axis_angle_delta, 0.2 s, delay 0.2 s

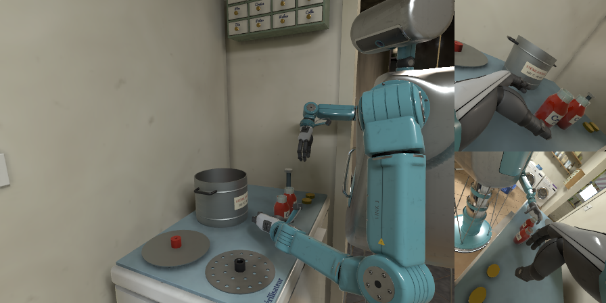R 403 -337 230, 0 0 -100, -2 100 0, 54, tips 15 12 124, 24 81 125, 6 81 125. L 380 23 84, 13 -95 -28, -99 -13 0, 95, tips 15 8 124, 21 -101 125, 4 -102 125. Base. Camera -11 837 504, 57 -80 -19, -81 -58 -4

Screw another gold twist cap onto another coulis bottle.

right position: -0.4 -0.2 -6.8; rotation: 0.06 -0.23 -0.97 0.9; gripper: 5.4; thumb: 0.0 0.0 0.0; index: 0.0 0.0 0.0; middle: 0.0 0.0 0.0
left position: 0.5 -3.8 -0.9; rotation: -0.03 0.01 -1.00 1.5; gripper: 9.5; thumb: 0.0 0.0 0.0; index: 0.0 -0.1 0.0; middle: 0.0 0.0 0.0
base: 0.0 0.0 0.0
